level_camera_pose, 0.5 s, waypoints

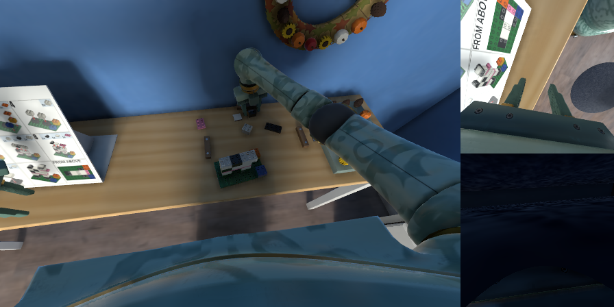R 86 511 473, 15 99 5, 95 -16 28, 46. L -540 442 91, 1 100 1, 28 1 -96, 46. Base. Camera 532, 0 88 47, 100 0 0
R522628368515599505595484528046 L365611273501600501528501404046 B500500500

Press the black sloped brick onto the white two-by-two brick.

R522628368515599505595484528047
